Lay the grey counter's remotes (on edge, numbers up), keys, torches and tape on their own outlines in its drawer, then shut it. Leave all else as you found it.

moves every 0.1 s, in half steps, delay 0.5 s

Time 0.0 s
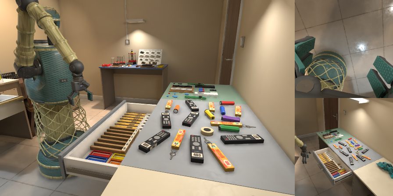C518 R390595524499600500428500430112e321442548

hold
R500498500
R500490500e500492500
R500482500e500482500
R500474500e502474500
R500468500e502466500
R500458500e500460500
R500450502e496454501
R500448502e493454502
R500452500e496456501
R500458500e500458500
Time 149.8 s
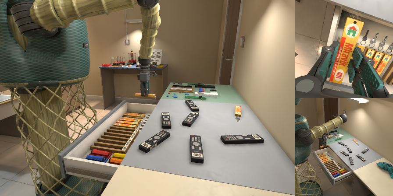C518 R495590549500600500474500403030e500453456

R447526514
R452534511
R463544510
R476544507e501544513
R483528504
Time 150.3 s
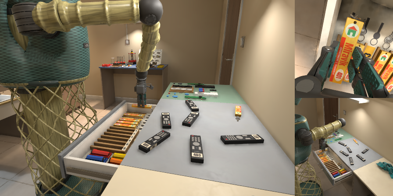C518 R487610551500600500475500403030e503469464

R491512502
R498500501
hold
hold
R500500500
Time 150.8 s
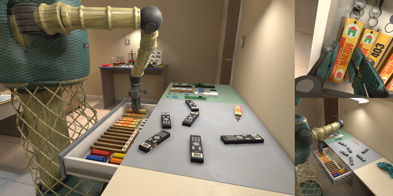C518 R477620553499600500474500403030e503477471

R498504500
R498508501501502502500
R498510501
R498508501
R498508501500500502500
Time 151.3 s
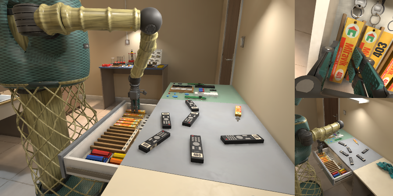C518 R476621553500600500475500403030e503479472

R500506500
hold
R500500500
hold
hold
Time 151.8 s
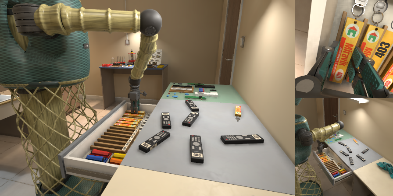C518 R476623554498600501474500404030e503480472

hold
R500500500500500500510
R500500500500500500507
hold
hold
R500488500
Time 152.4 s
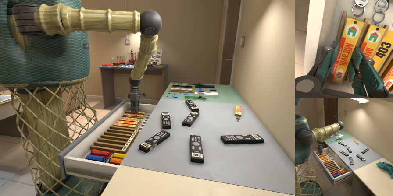C518 R476624554498600500474500404030e503481472

R500466498
R506446483e501458471
R513436456e500442447
R521432429e497430427
R526436410500498500500e492426412
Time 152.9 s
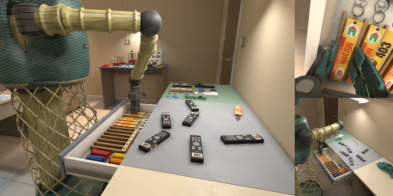C518 R476623554498600500474500404037e503481472

R525438403e486430404
R528436402e479430400
R528438400498500500500e472432401
R528438400498498500500e466430401
R530440400e461432406
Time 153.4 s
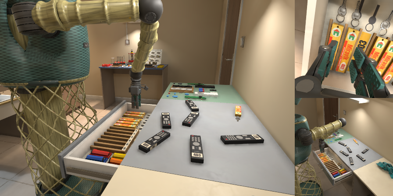C518 R479608542498600501474500403037e503468462

R530442400e455436405
R531450396e449446403
R530464392498500500500e447460403
R533480389498498500500e448474407
R534492385e448484409
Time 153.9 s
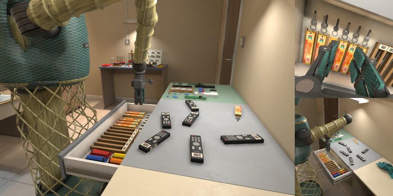C518 R487590515499600501475500403037e496448434

R534498385e446492415
R534500385499500498500e443494419
R534500385e442498422
R532500384498498500500e444500427
R532500384e444502433
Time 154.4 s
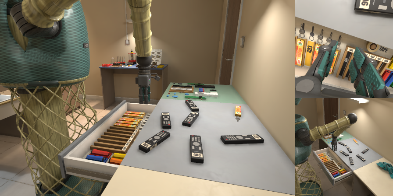C518 R495580486499600501476500403037e482436407

R534500385e445508437
R533498389e444508441
R530500394e451512449
R525500411499498498500e458510459
R520498435e470506472
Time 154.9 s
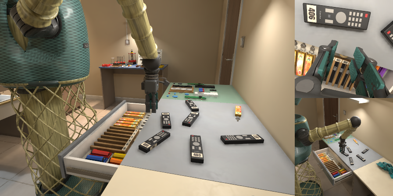C518 R504580455499600501477501403037e467435385

R511498462
R505498487
hold
hold
hold
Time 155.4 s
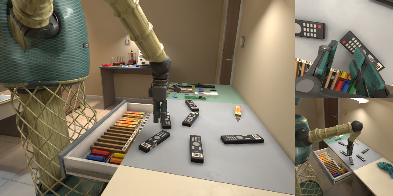C518 R512581427500600501478501402037e452438369

hold
hold
hold
R500500502
R500500502
hold
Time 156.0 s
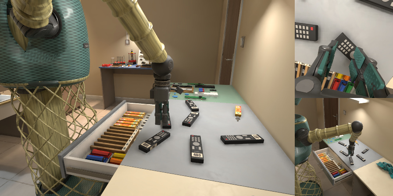C518 R514580424500600500478500402037e450438367

hold
B500500504
B500500514
B500500529
R503500505 B500500543
R504500507 B500500555
B500500565
B500500570
R500498502 B500500572
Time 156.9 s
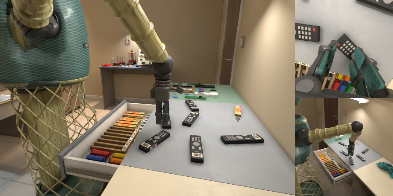C518 R515580426500600500480500402037e453438369

B500500569
B500500564
B500500555
B500500543
R499500498 B500500529
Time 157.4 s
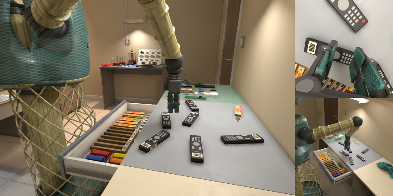C518 R532581462500600500501500400037e484438392

B500500513
R497498495
hold
hold
hold
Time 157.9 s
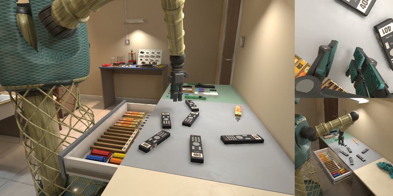C518 R541580501500600500523500403037e509438422

R519500498500514500506
R541500493500530500500
R564502489500546500500e507512506
R581504487500558500500e510516511
R592504485500566500500e511514515
